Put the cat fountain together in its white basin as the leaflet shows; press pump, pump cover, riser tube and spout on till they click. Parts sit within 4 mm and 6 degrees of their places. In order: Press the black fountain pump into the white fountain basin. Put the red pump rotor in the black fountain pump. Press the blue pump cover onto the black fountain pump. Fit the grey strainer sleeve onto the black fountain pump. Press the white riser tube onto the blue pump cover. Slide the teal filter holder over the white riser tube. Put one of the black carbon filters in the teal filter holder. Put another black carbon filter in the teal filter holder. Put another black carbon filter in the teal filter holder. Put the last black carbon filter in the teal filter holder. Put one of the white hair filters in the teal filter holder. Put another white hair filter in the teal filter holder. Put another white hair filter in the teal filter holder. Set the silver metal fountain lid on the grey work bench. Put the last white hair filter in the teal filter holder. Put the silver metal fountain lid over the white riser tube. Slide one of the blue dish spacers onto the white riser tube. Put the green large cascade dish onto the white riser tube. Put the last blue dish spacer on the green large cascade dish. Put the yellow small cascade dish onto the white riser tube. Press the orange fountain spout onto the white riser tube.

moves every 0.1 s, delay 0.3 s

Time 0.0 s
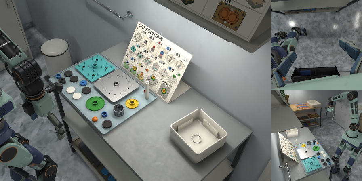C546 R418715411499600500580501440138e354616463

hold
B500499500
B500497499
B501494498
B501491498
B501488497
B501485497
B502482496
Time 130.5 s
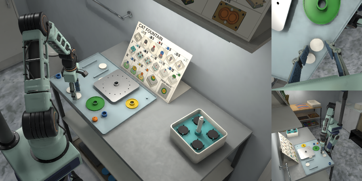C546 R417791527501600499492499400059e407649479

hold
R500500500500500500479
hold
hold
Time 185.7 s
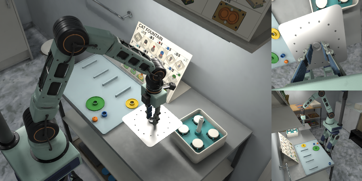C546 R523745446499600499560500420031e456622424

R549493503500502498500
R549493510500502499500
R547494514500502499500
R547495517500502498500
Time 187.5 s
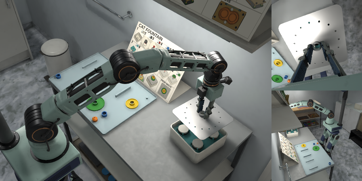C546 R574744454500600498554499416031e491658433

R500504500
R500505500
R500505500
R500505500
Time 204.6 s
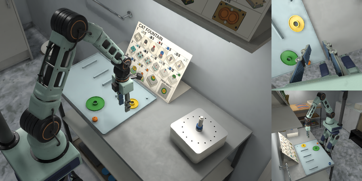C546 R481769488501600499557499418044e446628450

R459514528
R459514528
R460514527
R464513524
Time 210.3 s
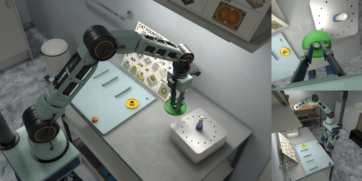C546 R551743465499600499558500418028e476641436

R536506484
R522512491
R509514497
R501509500
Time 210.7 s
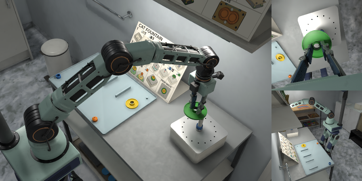C546 R570741455499600499558500418028e489655433

hold
R500499500
hold
hold
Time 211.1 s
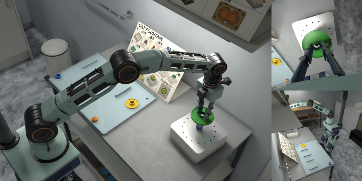C546 R574746454499600499558499418028e491658433

R500502500
R500503500
R500505501
R500505501
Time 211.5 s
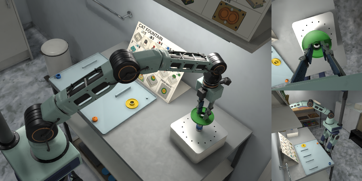C546 R574746454500600499558499418028e491658433

R500505500
R500505500
R500506500
R499506500
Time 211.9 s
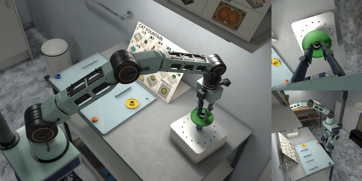C546 R574748454500600499558499418028e491658433

R499506500
R500504500
hold
hold
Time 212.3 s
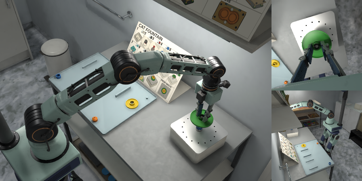C546 R574751454499600499558499418028e492659433

R500500500
hold
R500503500
R500509500
R500514500
R500517500
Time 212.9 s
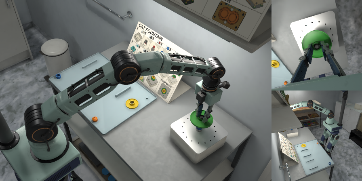C546 R574752454500600499558499418028e492659433

R500516500
R500514500
R500511500
R500507500
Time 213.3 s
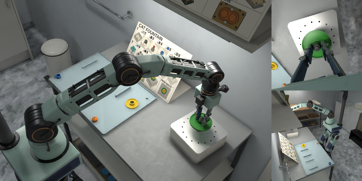C546 R574758454499600499558499418028e493662434

R500504500
hold
hold
hold
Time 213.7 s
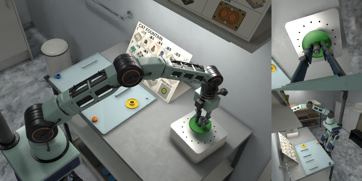C546 R574762454500600499558499418028e494663434

R500499500500500500511
hold
R500500500
hold
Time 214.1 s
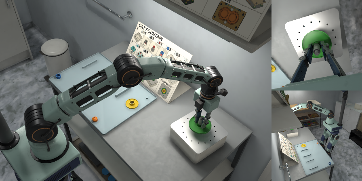C546 R574762454499600499558499418030e494663434

R500499500
R500490500
R500478500
R498464501
R493457503500501500500
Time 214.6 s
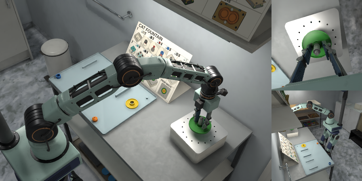C546 R574761454499600499558499418040e493663434

R477466510500503500500
R460483517500505500504
R452496521500507500500
R450503522500508501500
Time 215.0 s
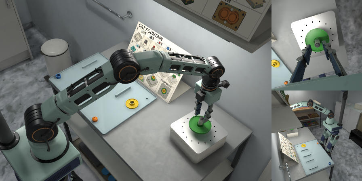C546 R572746455500600499556499417040e487652434

R451508522500508501500
R451510521499508501500
R451510521500509501500
R452509522500509501500
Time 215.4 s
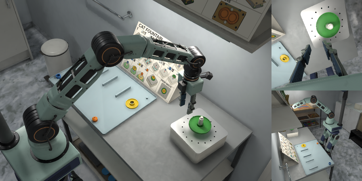C546 R551745464500600499547499412044e473638438

R451509521500510501500
R451510522500510501500
R451510522500510501500
R451510522500510501500
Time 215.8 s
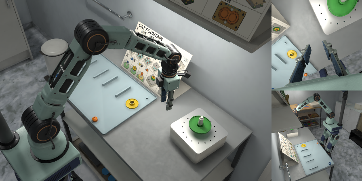C546 R530749474500600499535499406044e461631442

R451510522500511500500
R451510522500511500500
R452510523500511501500
R453510524500511501500
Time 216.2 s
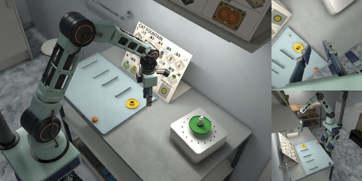C546 R508753484500600499520499402044e450627446

R453510525500511501500
R452510526500511501500
R453510526500512500500
R454510527501512500500e475504517
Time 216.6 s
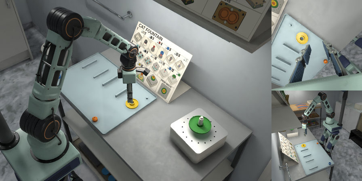C546 R487758494500600499503499400044e441627451

R454510528501511500500
R454510528500511501500
R456510529500512501500
R456510529500512500500
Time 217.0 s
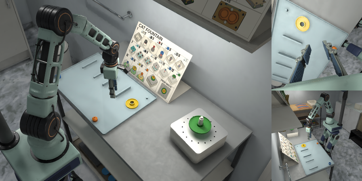C546 R467762506501600499485499401044e430628458

R456510530501511500500
R456510531501510500500
R458510531501510500500
R457510532501510501500
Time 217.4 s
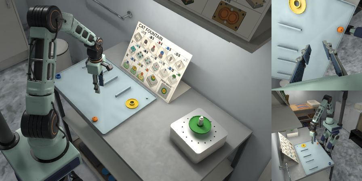C546 R447767519501600498468499405044e419633466

R457510532500510501500
R457510532500510500500
R457510532501510500500
R457510532501509500500
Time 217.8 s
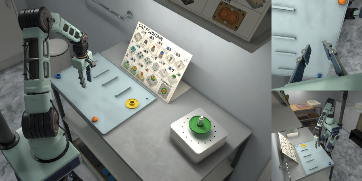C546 R429771533501600499453499412044e408641474

R458510532501508500500
R457511532501508501500
R457510531501508501500
R459510531501507500500
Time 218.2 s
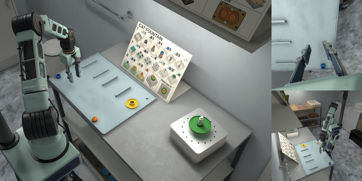C546 R410776547501600499441500419044e397653480

R461509529501506500500
R468508524501505500500
R478507516
R488507510
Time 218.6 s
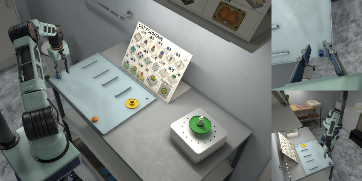C546 R391780561501600499432500427044e389668486

R495504505501500501500
hold
hold
hold
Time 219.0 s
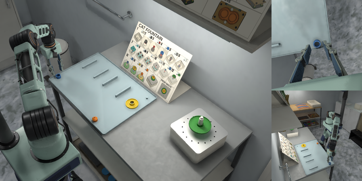C546 R383783567502600499430501429044e387676488

hold
hold
R500506500
R500513500
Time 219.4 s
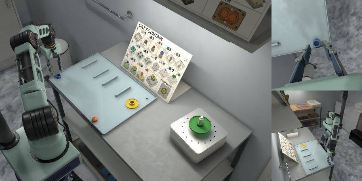C546 R383783567501600500430500429044e387675488

R501518501
R501518500
R500514500
R499509500
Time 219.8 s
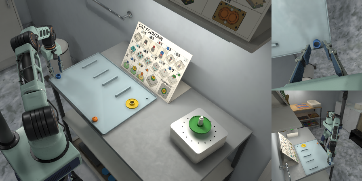C546 R383788568501600500430500429044e388678489

R500504500
hold
hold
R500500500500500500475
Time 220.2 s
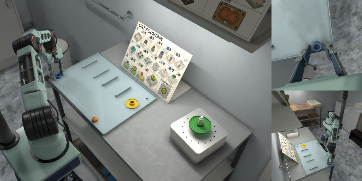C546 R383792568501600500430500429044e388681490

hold
hold
hold
hold
hold
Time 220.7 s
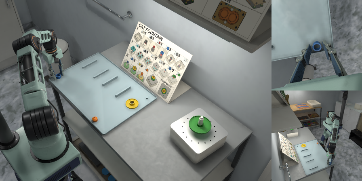C546 R383792568501600500430500429031e388681490

hold
hold
R500490500
R502479499
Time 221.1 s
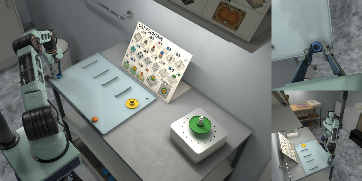C546 R383792568501600500430500429028e388681490

R511470493500499500500
R523468487499497500500
R534472481499495500500
R540479476499494500500
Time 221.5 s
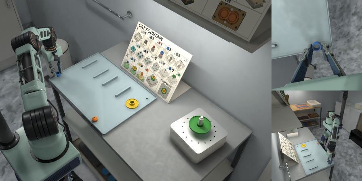C546 R385785566501600500430501428028e388674488

R543485474499493500500
R544487474499492499500
R546489474499492499500
R545490474500492500500
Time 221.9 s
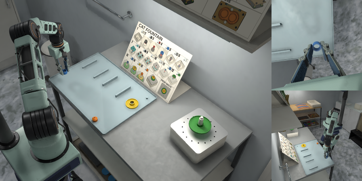C546 R401774557500600500437500423028e395657482

R545491474500492500500
R546491473499491500500
R545491474499491500500
R545492474499491499500
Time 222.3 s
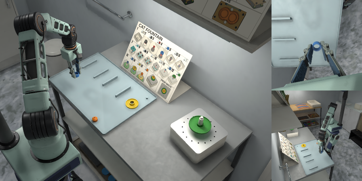C546 R421770545500600500447501415028e406645477

R544492473499491499500
R545491474499490500500
R546491474500490500500
R545491474500490500500
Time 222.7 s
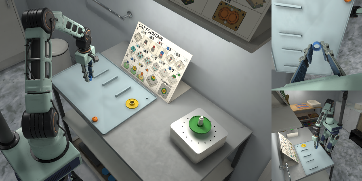C546 R441766533500600500459500409028e417638471

R545491473499490500500
R545491474499490499500
R545492474500490499500
R545491474500490500500
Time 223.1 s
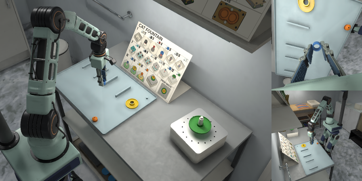C546 R461762521500600500474500403028e428633465

R545491474500489500500
R546491474499489500500
R545491473499490500500
R545491474500490499500
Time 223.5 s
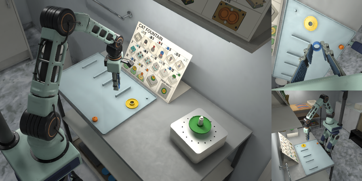C546 R481758510500600500490500400028e438630458

R545492474500490499500
R546491474500490500500
R546491474500490500500
R545492474500490499500
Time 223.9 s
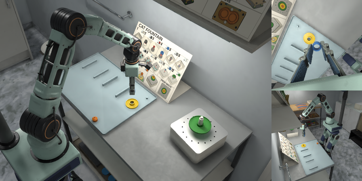C546 R500754498500600500506500400028e448630452

R544492474500490499500
R545491474500491500500
R545491474500491500500
R546492473500491499500
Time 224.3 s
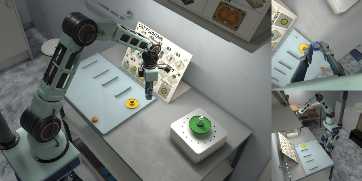C546 R520750486499600500521500402028e458632447

R546491473500492499500
R545491474500492499500
R545492474499492499500
R546493474499493499500
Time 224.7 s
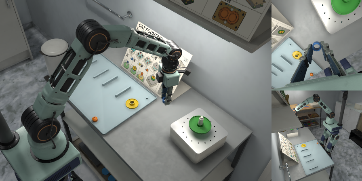C546 R540746474499600500534500406028e469637442

R546493473500493500500
R545495474500493500500
R541498476500495499500
R534502481500497499500
